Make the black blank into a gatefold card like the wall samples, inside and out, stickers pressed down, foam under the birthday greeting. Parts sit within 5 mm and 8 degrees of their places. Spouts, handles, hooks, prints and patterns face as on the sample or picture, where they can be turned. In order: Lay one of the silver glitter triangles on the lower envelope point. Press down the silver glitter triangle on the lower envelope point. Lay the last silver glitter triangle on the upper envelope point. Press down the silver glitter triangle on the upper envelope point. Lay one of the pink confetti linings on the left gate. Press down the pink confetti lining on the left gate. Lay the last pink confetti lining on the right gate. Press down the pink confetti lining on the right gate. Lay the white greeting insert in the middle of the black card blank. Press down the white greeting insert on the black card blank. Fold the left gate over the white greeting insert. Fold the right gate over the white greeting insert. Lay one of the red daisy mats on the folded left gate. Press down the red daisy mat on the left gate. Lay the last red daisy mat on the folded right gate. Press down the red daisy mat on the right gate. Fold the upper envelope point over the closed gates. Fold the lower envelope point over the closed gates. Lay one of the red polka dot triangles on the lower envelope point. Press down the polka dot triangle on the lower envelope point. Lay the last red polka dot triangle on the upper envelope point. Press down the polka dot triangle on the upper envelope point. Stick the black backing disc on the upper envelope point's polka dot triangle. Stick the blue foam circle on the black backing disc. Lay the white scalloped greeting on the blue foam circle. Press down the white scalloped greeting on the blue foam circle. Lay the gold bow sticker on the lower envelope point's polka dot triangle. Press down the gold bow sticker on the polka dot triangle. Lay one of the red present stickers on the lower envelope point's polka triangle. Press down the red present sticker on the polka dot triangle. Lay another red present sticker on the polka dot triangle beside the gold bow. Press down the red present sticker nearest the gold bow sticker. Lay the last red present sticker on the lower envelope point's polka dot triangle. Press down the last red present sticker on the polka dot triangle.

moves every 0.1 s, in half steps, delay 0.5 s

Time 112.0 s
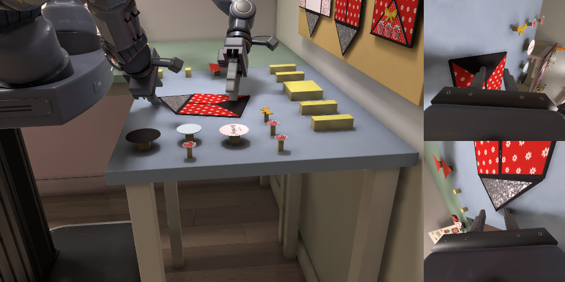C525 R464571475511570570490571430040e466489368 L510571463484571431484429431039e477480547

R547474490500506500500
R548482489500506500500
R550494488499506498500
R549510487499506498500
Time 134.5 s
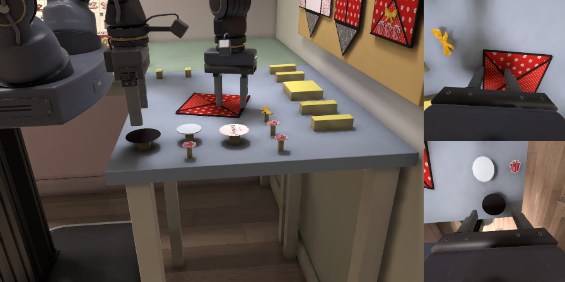C525 R465561410500600500505500400078e438428414 L509575455500600500404500526038e474469507

L496496502
L496488506
L498488519
L501494533
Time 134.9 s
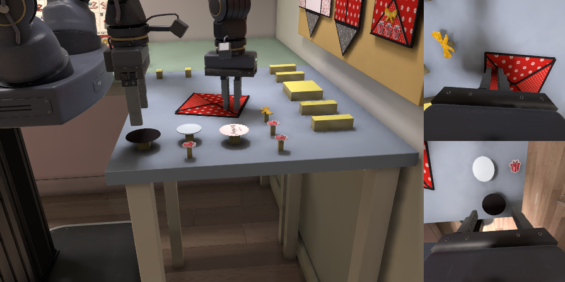C525 R465561410500600500505500400078e438428414 L509576455500600500404500526014e474469506

L503498541
L502500539
L499506525e506506521
L498514510e507512510
hold
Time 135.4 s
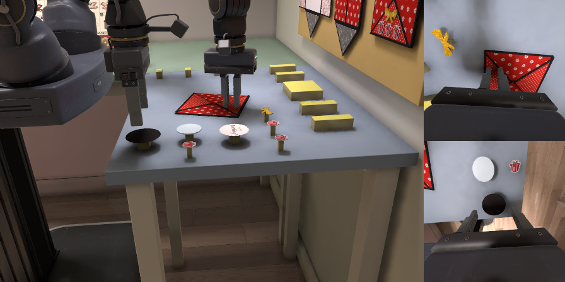C525 R465561410500600501505500400078e438428414 L509575457500600500404500526014e474468508

hold
L498496501
L499488503
L505488515
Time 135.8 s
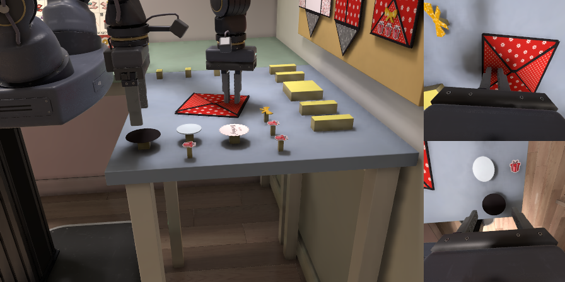C525 R465561410500600500505500400078e438428414 L510575464500600500404500526014e474467513

L511494530
L515498539
L513500536
L509508522
